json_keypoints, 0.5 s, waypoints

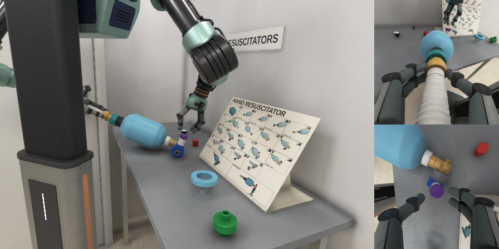R 283 -286 135, -1 33 -94, 68 -69 -25, 44, tips 0 -31 145, 12 30 147, -12 30 146. L 248 108 153, 19 -86 -46, -95 -27 11, 31, tips 0 25 144, 12 -25 146, -12 -24 145. Base. Camera -614 -578 396, 92 30 -25, 32 -95 4
{"right": {"points": [283.9, -325.8, 248.1, 261.5, -264.1, 142.8, 305.0, -307.8, 127.1], "thumb": [0.0, -30.6, 145.3], "index": [11.5, 29.9, 146.7], "middle": [-11.5, 30.3, 146.2]}, "left": {"points": [225.1, 212.1, 208.6, 223.8, 101.3, 155.9, 272.9, 115.4, 150.0], "thumb": [0.0, 24.5, 144.5], "index": [11.5, -24.5, 145.5], "middle": [-11.5, -23.6, 145.3]}, "base": [0.0, 0.0, 0.000]}

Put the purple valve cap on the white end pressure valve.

{"right": {"points": [305.5, -344.2, 275.4, 297.8, -291.2, 165.9, 325.4, -322.7, 157.1], "thumb": [0.0, -15.8, 142.3], "index": [11.5, 17.2, 144.6], "middle": [-11.5, 19.4, 145.2]}, "left": {"points": [221.7, 212.0, 207.3, 228.8, 103.0, 154.4, 264.6, 112.2, 153.1], "thumb": [0.0, -12.7, 125.4], "index": [11.5, 9.2, 129.7], "middle": [-11.5, 8.1, 130.5]}, "base": [-0.1, 0.0, 0.000]}
